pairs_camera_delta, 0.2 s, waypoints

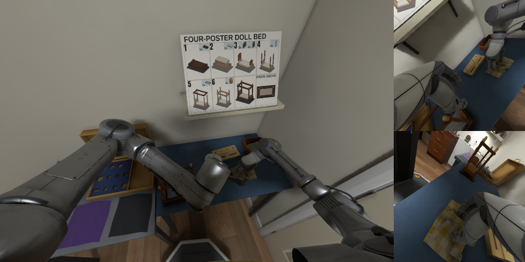R 298 250 834, 0 70 71, -99 12 -12, 39, tips 14 24 134, 25 79 135, 7 79 135, -11 44 71. L 77 187 592, 0 70 71, -13 70 -70, 32, tips 15 -27 134, 25 -75 135, 7 -75 135, -11 -43 72. Base. Head -4 45. Camera 784, 0 -71 -71

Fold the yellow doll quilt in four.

R: position x=+1 y=+2 z=+2 rotation rx=-0.1 ry=+0.1 rz=+0.0 grip=-9 thumb thumb_x=+0 thumb_y=+6 thumb_z=+0 index index_x=+0 index_y=-3 index_z=+0 middle middle_x=+0 middle_y=-3 middle_z=+0 ring ring_x=+0 ring_y=+0 ring_z=-4 | L: position x=+0 y=+0 z=+0 grip=+1 thumb thumb_x=+0 thumb_y=+0 thumb_z=+0 index index_x=+0 index_y=+1 index_z=+0 middle middle_x=+0 middle_y=+1 middle_z=+0 ring ring_x=+0 ring_y=+0 ring_z=+0 | base forward=+0 left=+0 turn_left=+0.0
